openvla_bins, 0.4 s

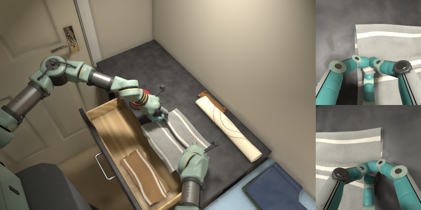R 156 192 938, 21 2 98, 13 99 -5, 0, tips 0 -3 146, 8 2 145, -7 6 145. L 29 47 1046, 60 45 67, 72 6 -69, 0, tips 0 8 144, 6 -2 143, -7 -3 144. Base. Camera 1732, 2 -60 -80

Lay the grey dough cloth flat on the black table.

128 128 128 128 128 128 0 128 108 141 146 138 145 110 139 145 128 128 129 128 128 128 11 128 129 128 130 127 131 126 127 131 128 128 128
